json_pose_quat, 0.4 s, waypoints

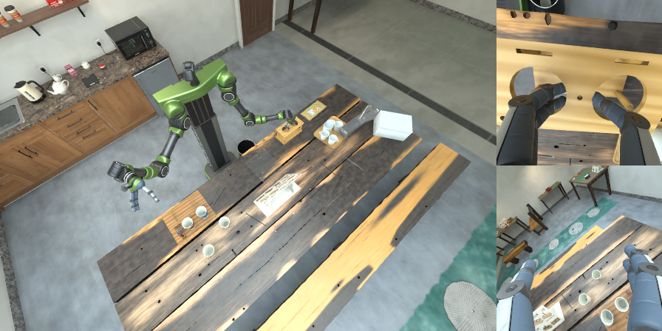R 579 -655 825, 84 -20 -51, -42 -83 -37, 126, tips 0 -75 146, 12 74 147, -12 74 147. L 367 686 146, 1 1 -100, -1 100 1, 34, tips 0 26 145, 12 -25 146, -12 -25 146. Base. Camera 1203 -378 1850, -39 24 -89, 62 78 -6
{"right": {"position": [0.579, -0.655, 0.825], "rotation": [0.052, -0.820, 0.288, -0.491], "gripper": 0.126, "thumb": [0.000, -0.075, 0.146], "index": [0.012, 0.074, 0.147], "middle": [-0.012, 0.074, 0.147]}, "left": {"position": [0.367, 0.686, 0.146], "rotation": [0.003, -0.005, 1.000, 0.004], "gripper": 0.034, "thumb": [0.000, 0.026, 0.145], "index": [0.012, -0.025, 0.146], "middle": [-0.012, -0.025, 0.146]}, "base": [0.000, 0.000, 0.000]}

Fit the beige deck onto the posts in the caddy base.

{"right": {"position": [0.579, -0.656, 0.825], "rotation": [0.053, -0.820, 0.289, -0.491]}, "left": {"position": [0.367, 0.688, 0.135], "rotation": [0.001, -0.008, 1.000, 0.003], "gripper": 0.020, "thumb": [0.000, 0.003, 0.138], "index": [0.012, -0.006, 0.140], "middle": [-0.012, -0.006, 0.140]}}
